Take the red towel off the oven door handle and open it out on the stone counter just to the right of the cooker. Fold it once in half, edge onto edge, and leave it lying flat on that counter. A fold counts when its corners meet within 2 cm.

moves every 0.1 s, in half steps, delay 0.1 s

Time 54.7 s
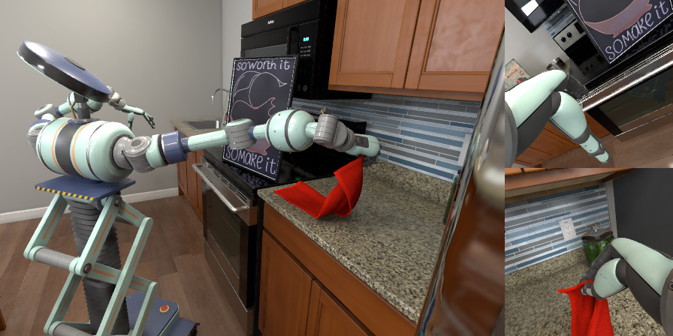C518 R585557452530567568595483475000t514539625i521549625m506549626r488547622e488546472 L356568596515598509417518447096t515512623i521394624m504394625r487393622e249552579

hold
hold
hold
hold
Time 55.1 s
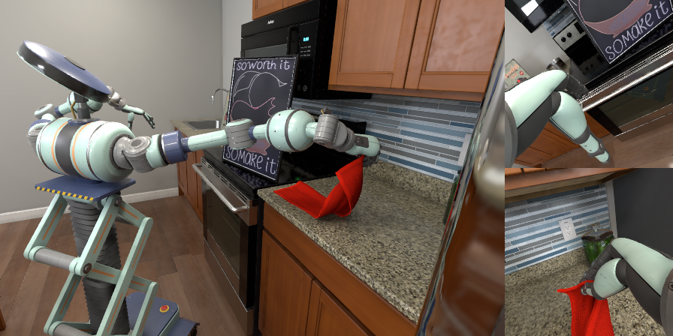C518 R585557452530567568595483475000t514539625i521549625m506549626r488547622e488546472 L356568596515598509417518447096t515512623i521394624m504394625r487393622e249552579

hold
hold
hold
hold
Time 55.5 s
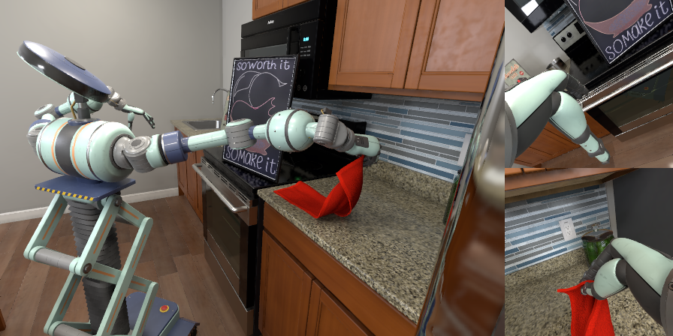C518 R585557452530567568595483475000t514539625i521549625m506549626r488547622e488546472 L356568596515598509417518447096t515512623i521394624m504394625r487393622e249552579

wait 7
R500514463505498486500
R499530428509496471500
R504538418509500468500
R508538427507502470500
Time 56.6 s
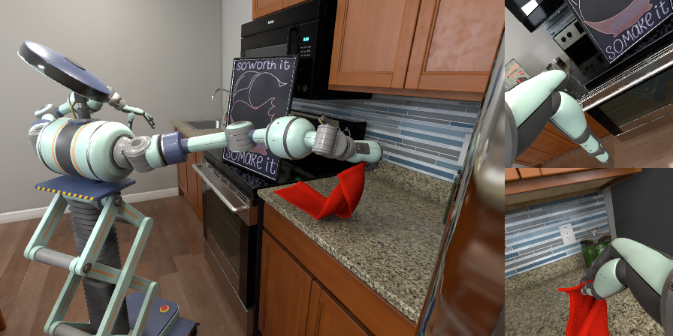C518 R585561443537560571593471476000t514539625i521549625m506549626r488547622e488551464 L356568596515598509417517447096t515512623i521394624m504394625r487393622e249552579

R513538443503508473500
R518538457496514478500
R523540468490518480500
R530542473489524481500
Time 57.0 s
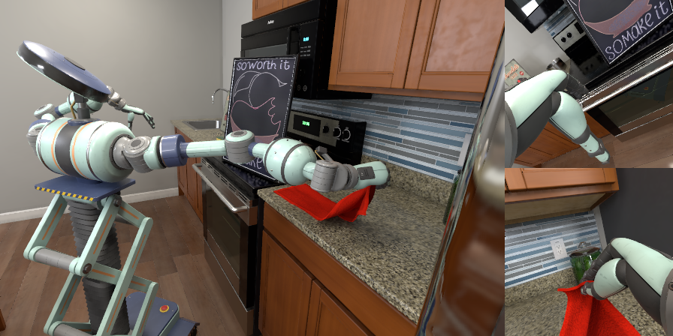C518 R589570431553552567583454470000t514539625i521549625m506549626r488547622e489556459 L356568596515598509417518447096t515512623i521394624m504394625r487393622e249552579

R532544476486528485500
R529544479486526488500
R521546477490524490500
R510550470495520494500
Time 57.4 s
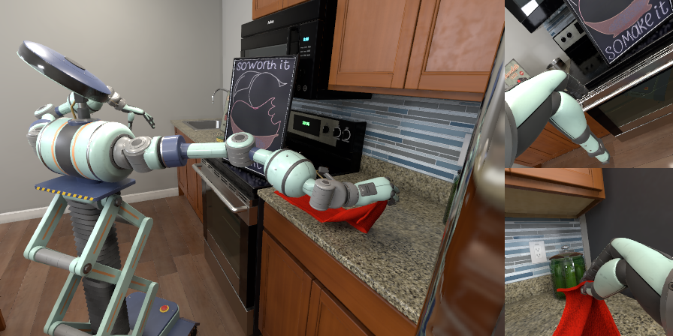C518 R596580426570551550571442460000t514539625i521549625m506549626r488547622e489558461 L356568596515598509417518447096t515512623i521394624m504394625r487393622e249552578

R499554461499514498500
R488558454502510503500
R476562448508506507500
R468564444510502510500
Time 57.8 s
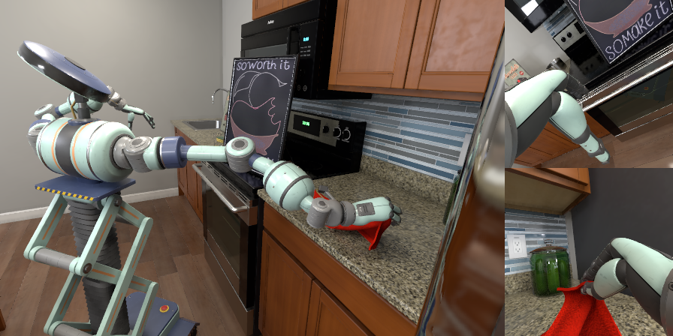C518 R596593417575550543566442453000t514539625i521549625m506549626r488547622e489562456 L356568596515598509417518447096t515512623i521394624m504394625r487393622e249552578

R464564442511500512500
R467560445511500512500
R479536465
R493510488
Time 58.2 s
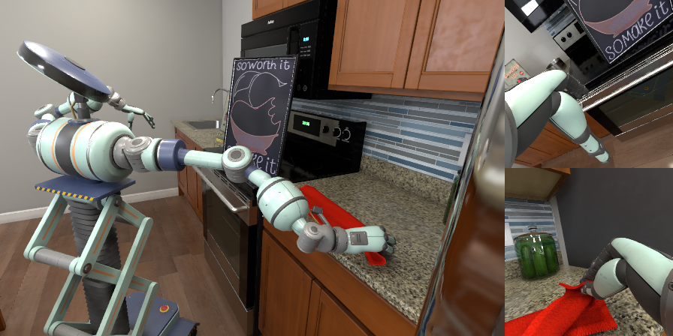C518 R588607406571553547570451448000t514539625i521549625m506549626r488547622e487567447 L356568596515598510417518447096t515512623i521394624m504394625r487393622e249552579

hold
hold
hold
R512502479506514501500
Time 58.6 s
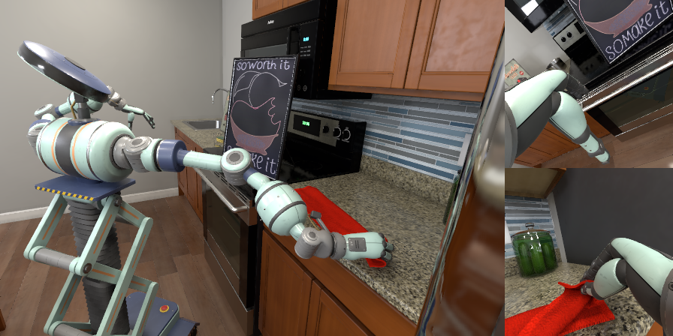C518 R588607406571553547570451449000t514539625i521549625m506549626r488547622e487567447 L356568596515598509417517447096t515512623i521394624m504394625r487393622e249552579

R523504461511528502500
R527504455513532500500
R525502457510532500500
R525504457510532500500
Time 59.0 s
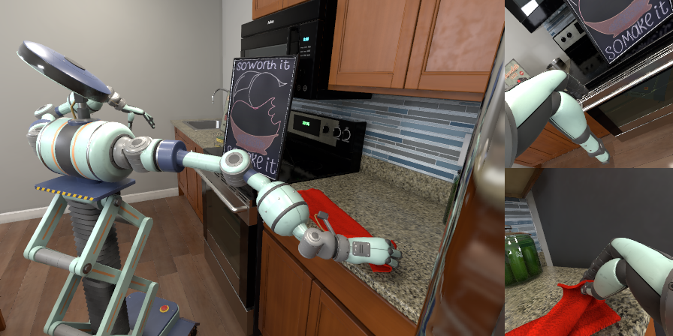C518 R593608398579550536559455433000t514539625i521549625m506549626r488547622e486569445 L356568596515598509417518447096t515512623i521394624m504394625r487393622e250552579

R525504459510530500500
R515502474506520501500
R504500489503508500500
R500498497
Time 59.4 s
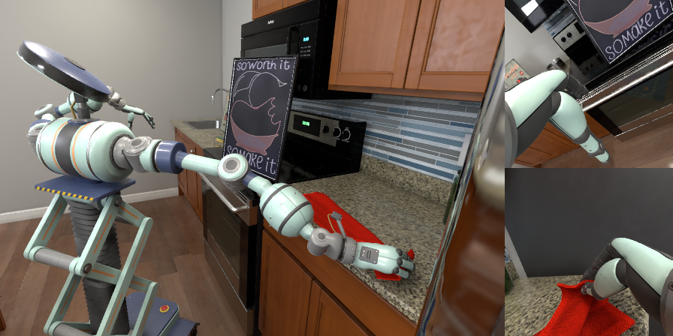C518 R597609391584548524546460421000t514539625i521549625m506550626r488547622e485570442 L356568596515598510417518447096t515512623i521394624m504394625r487393622e250552579

hold
hold
hold
R499498496t505533483i497481490m499490494r500502500
Rt503513494i499500499m499503498r500508500
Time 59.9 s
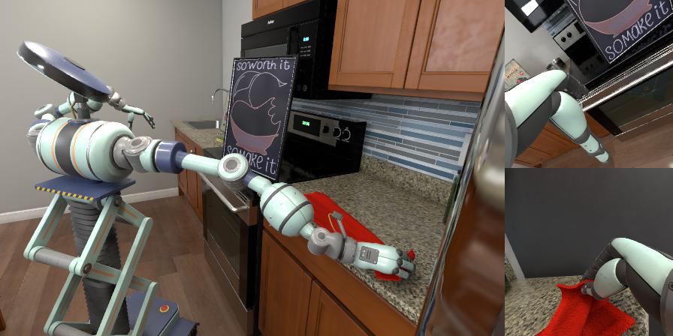C518 R597608391584548524546460421000t514539625i522549625m505550626r488547622e485570443 L356568596515598510417518447096t515512623i521394624m504394625r487393622e250552579

R499496496t501489500i499515501m499514500r499522500
Rt501480500i500522500m500518500r499524500
R500492497t501478500i499521498m500515499r500517500
R500484497t500487500i500512499m500512500r501508500
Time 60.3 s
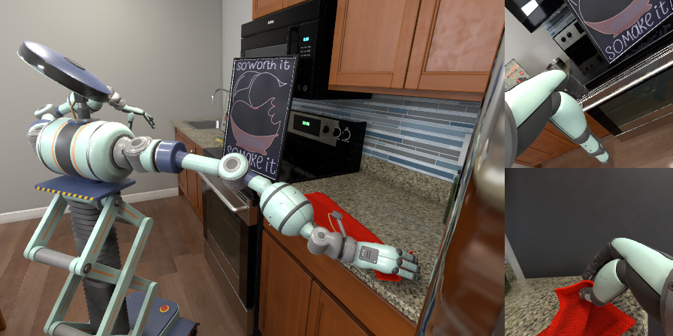C518 R597608391584548524546460421030t515524624i521570625m504567625r487571622e485570443 L356568596515598510417518447096t515512623i521394624m504394625r487393622e250552579

R499470498501500502500t500497500i500504500
R496458501502498503500i500500501
R492450509504498505500m500501500
R485444521504496505500i500499500e513450565
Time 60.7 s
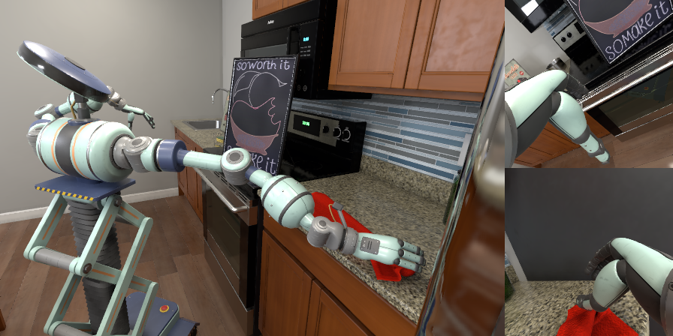C518 R595599392583550526547462420039t515520624i521574626m504574625r488574622e487565449 L356568596515598510417518447096t515512623i521394624m504394625r487393622e250552579

R478446541504492509500e513442578
R471452559507488512500
R466460572505486514500
R462464580505486516500
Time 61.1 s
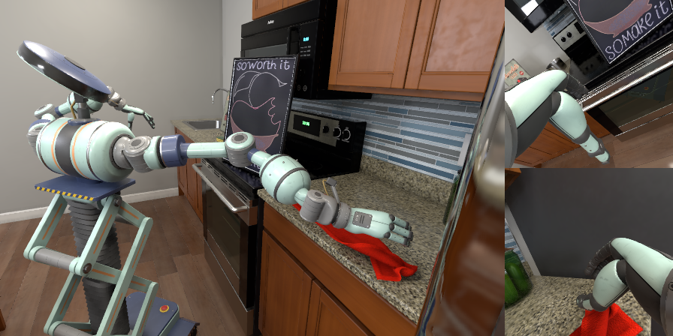C518 R589589405576556534556469423038t515520624i521573625m504573625r488574622e489554465 L356568596515598509417517447096t515512623i521394624m504394625r487393622e249552579

R462472586504488515500
R463482587501490514500
R464494592500496513500
R464500596496500511500
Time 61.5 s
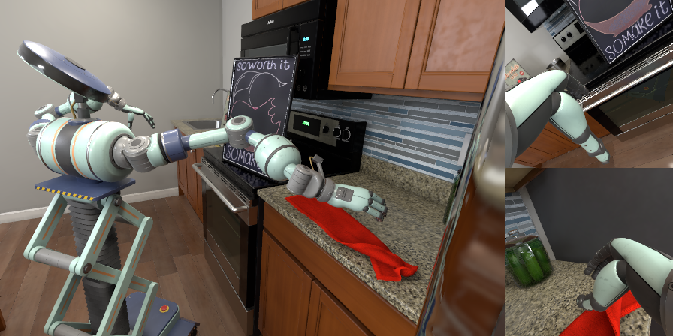C518 R580585425568562539563477426038t515520624i521573625m504573625r488574622e486544484 L356568596515598510417518447096t515512623i521394624m504394625r487393622e250552579

R464502596496500511500e462468610
R466504595496500511500e456470602
R465504593496500511500
R463502595496502511500
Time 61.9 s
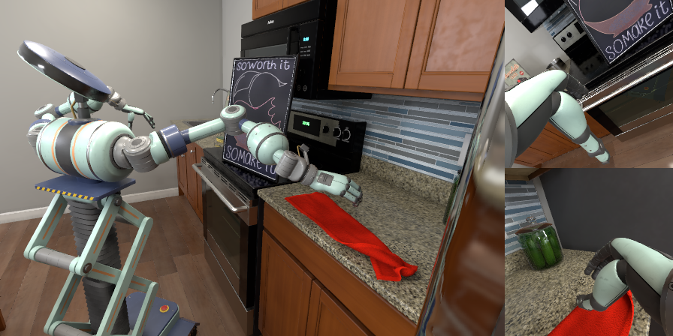C518 R572586447563569536564479426038t515520624i521573625m504573625r488574622e478538505 L356568596515598510417517447096t515512623i521394624m504394625r487393622e249552579

R463502595496502511500
R463502595496502511500
R465502593496502511500
R465504591497502510500e430478567
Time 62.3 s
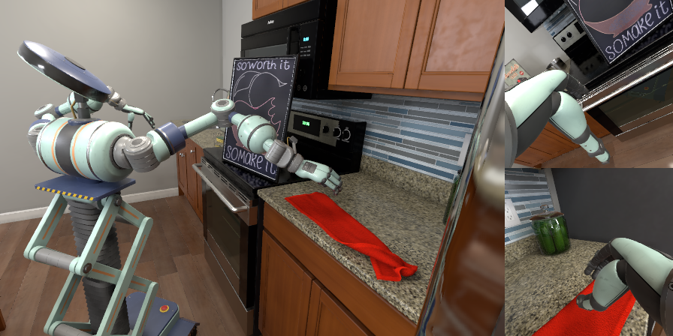C518 R564587469559574532564481426038t515520624i521573625m504573625r488574622e465534523 L356568596515598510417517447096t515512623i521394624m504394625r487393622e249552579

R466512585497504510500
R467518577497506510500
R471526569496510508500
R474534562496514505500
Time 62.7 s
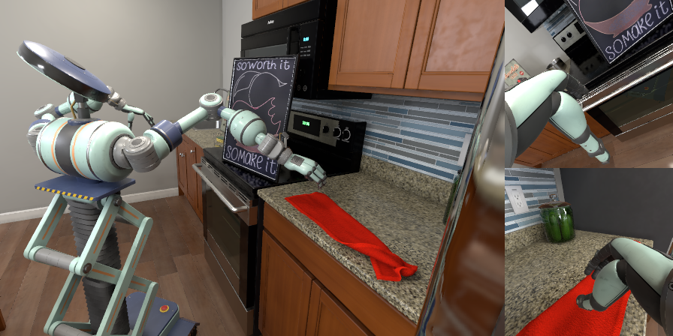C518 R557591486556579526561483423038t515520624i521573625m504573625r488574622e452530533 L356568596515598510417518447096t515512623i521394624m504394625r487393622e249552578

R474540559496514505500
R477538552498514504500
R485522531500508503500
hold
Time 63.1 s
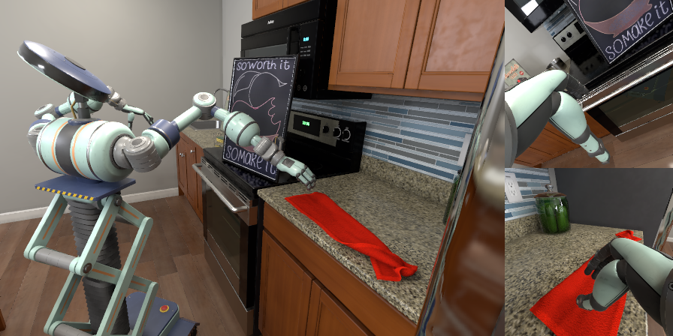C518 R552598498556580519554482418038t515520624i521573625m504573625r488574622e445530538 L356568596515598509417517447096t515512623i521394624m504394625r487393622e249552578

hold
hold
hold
hold
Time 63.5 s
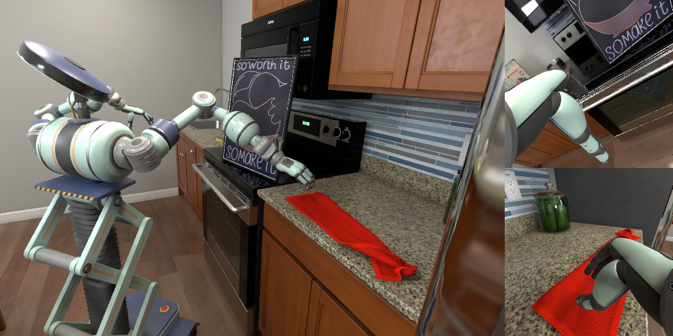C518 R553598497556581520554483418038t515520624i521573625m504573625r488574622e445529537 L356568596515598510417518447096t515512623i521394624m504394625r487393622e249552578

R496502495
R496504495
hold
hold
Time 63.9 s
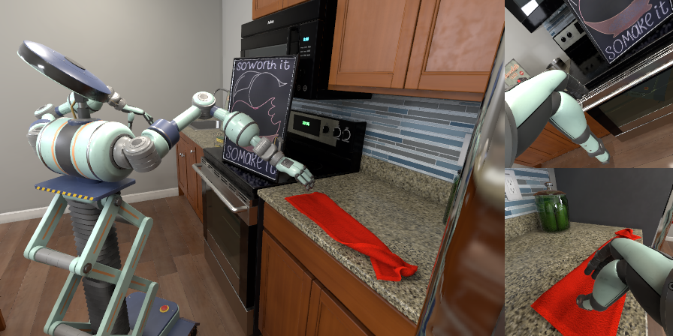C518 R552598497556581520554483418038t515520624i521573625m504573625r488574622e445530538 L356568596515598509417518447096t515512623i521394624m504394625r487393622e249552579

hold
R503526498501494494500e503562528
R510550500502486486500e503628550
R515560504501480482500
R514558505501480482500
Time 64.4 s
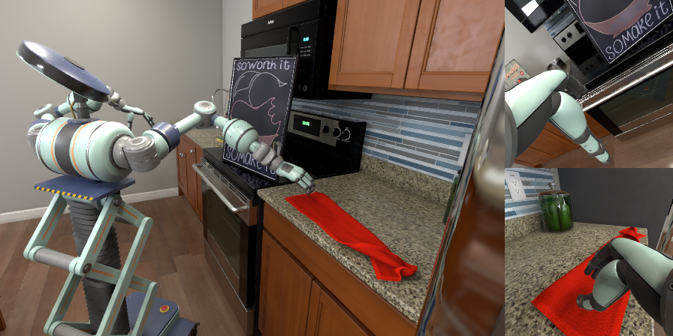C518 R554605498559577524559480422038t515520624i521573625m504573625r488574622e446553545 L356568596515598510417518447096t515512623i521394624m504394625r487393622e249552578

R507538500502486489500
R500512497
hold
hold
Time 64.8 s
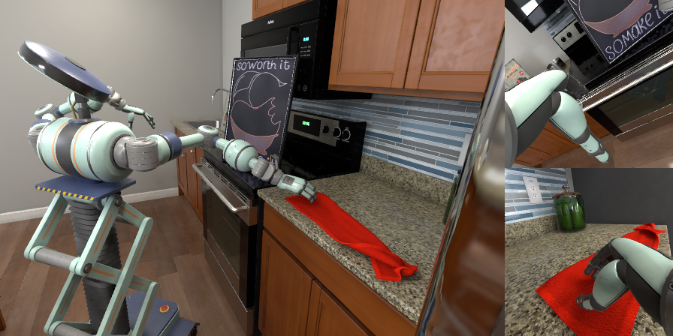C518 R556612499562572530564476427038t515520624i521573625m504573625r488574622e446565546 L356568596515598510417518447096t515512623i521394624m504394625r487393622e249552578

R500500497
hold
hold
R500498497
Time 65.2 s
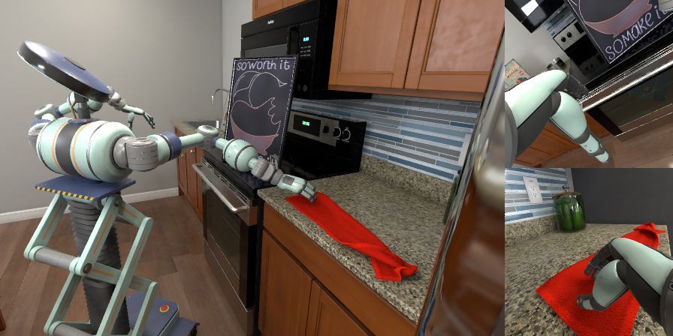C518 R556612499562573530564476427038t515520624i521573625m504573625r488574622e446565546 L356568596515598509417517447096t515512623i521394624m504394625r487393622e249552578

hold
hold
hold
hold
R499502498
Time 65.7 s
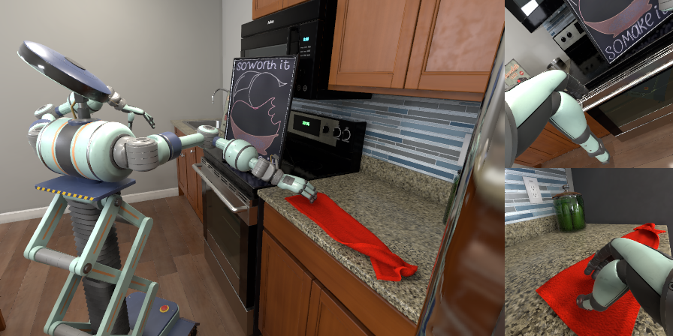C518 R556612499562573530564476427038t515520624i521573625m504573625r488574622e447565546 L356568596515598509417517447096t515512623i521394624m504394625r487393622e249552578

hold
R500504497
hold
R499502496
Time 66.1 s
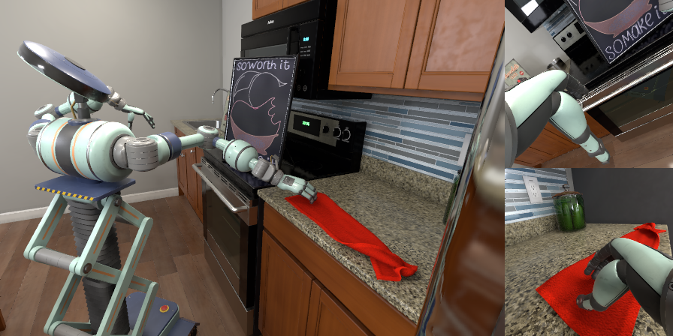C518 R556613499562573530564476427038t515520624i521573625m504573625r488574622e447566546 L356568596515598509417517447096t515512623i521394624m504394625r487393622e249552578

R498502497
hold
R493502510
R487504522
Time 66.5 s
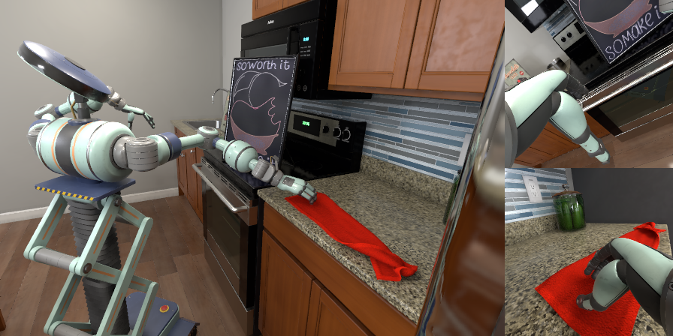C518 R556613500562573530564476427038t515520624i521573625m504573625r488574622e446566547 L356568596515598510417518447096t515512623i521394624m504394625r487393622e249552578

R483502530r500499499
R482502533
R483502530
R483502530r499499500
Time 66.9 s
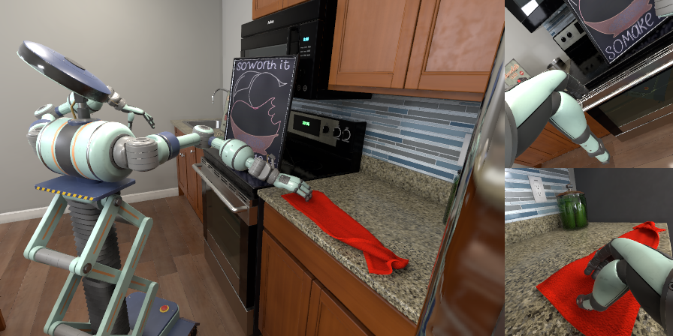C518 R552614507562572530563476427038t515521624i521573625m504573625r488574621e439566550 L356568596515598509417518447096t515512623i521394624m504394625r487393622e249552578

R481502531
R483502530r499498500
R484502532
R484502532
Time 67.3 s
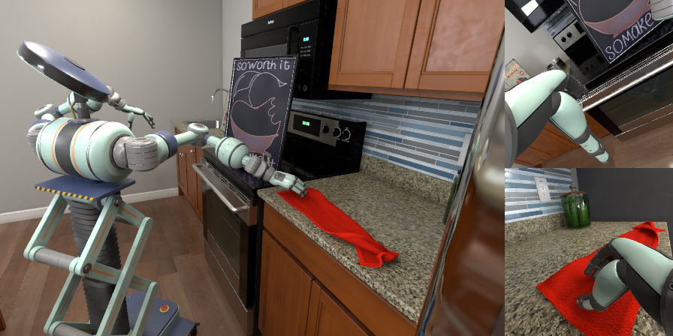C518 R548614515562572530563475427038t515521624i521573625m504573625r487575621e433564552 L356568596515598510417518447096t515512623i521394624m504394625r487393622e249552578

R483502530r500497500
R483502530
R487504520
hold
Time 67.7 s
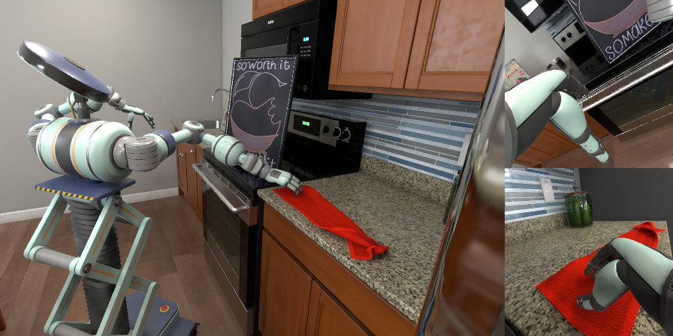C518 R545614521562572530563475427038t515521624i521573625m504573625r487574622e428562554 L356568596515598509417518447096t515512623i521394624m504394625r487393622e249552578

Rr500497500
hold
R500498497t500501500i500499500m500499500
R505478486504502502500t500502500r500496500e512462493
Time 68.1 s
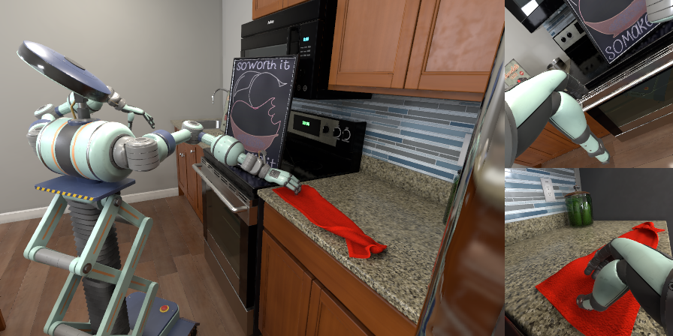C518 R545614521562573530564475427038t515521624i521573625m504573625r488573622e427562554 L356568596515598510417518447096t515512623i521394624m504394625r487393622e249552578

R512454469508504504500t501512498i500494499m500496499r500494500e530416480
R517438450509508506500t502521495i500488498m500494499e547386463
R521436435510512507500t500499500i500501500m500499500r500501500
R527440423506510508500t499492502i500503501m500500501
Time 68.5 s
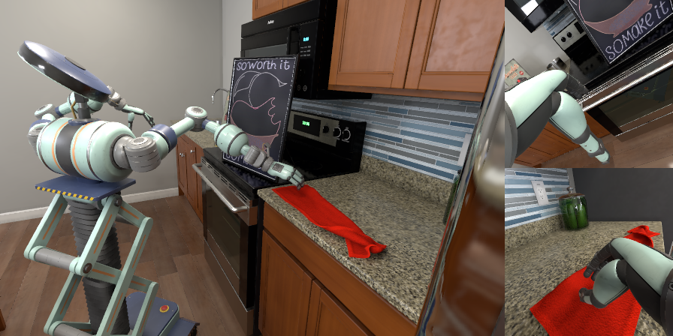C518 R548602512561573531560483422017t516535622i521565624m504569625r488568622e436540546 L356568596515598510417518448096t515512623i521394624m504394625r487393622e249552578

R534446415499506508500
R537456413486498505500
R536468414471488501500
R534478418457480499500
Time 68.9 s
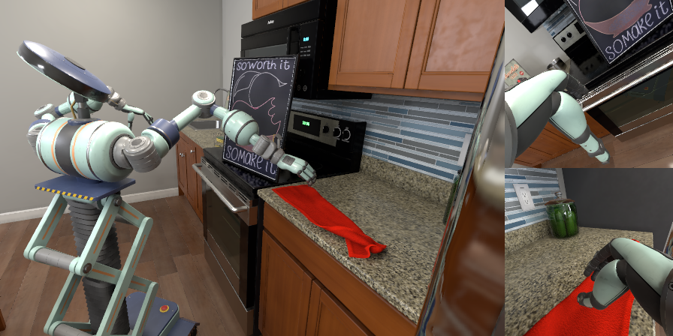C518 R556592493557578523562477425031t515524624i521570625m504570626r488571622e448530536 L356568596515598510417518447096t515512623i521394624m504394625r487393622e249552578

R534484422450472497500
R536488424448468497500
R535490419446468498500
R534494422447468499500
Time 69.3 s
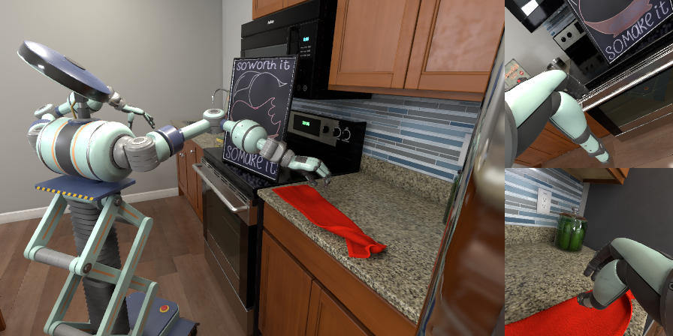C518 R564589476555584503576452456031t515524624i521570625m504570626r488571622e460552535 L356568596515598509417517447096t515512623i521394624m504394625r487393622e249552578

R533498423447466499500
R535502427450464503500
R536510428452464506500
R538518430453464510500e548556430
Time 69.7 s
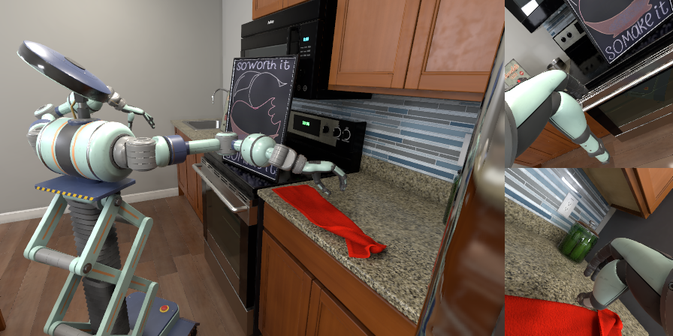C518 R571590459553583485584446499031t515524624i521570625m504570626r488571622e474571521 L356568596515598509417518447096t515512623i521394624m504394625r487393622e249552578

R539522431452464513500e542544426
R539524431452464513500e537540423
R539526431452464516500e532534419
R537526433452464516500
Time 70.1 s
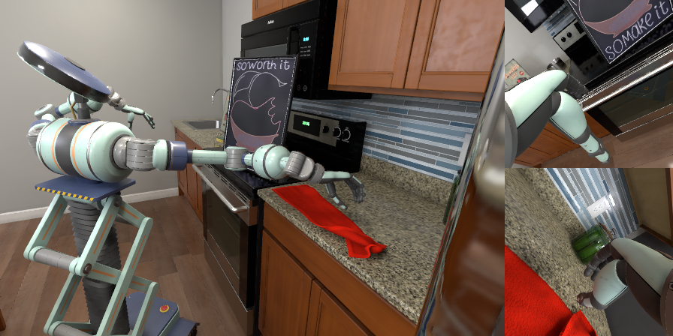C518 R580595443550581468584464540031t515524624i521570625m504570626r488571622e484579501 L356568596515598509417518447096t515512623i521394624m504394625r487393622e249552579

R536528431454464515500
R536528431454464515500
R536526434454464515500
R524516455470476510500
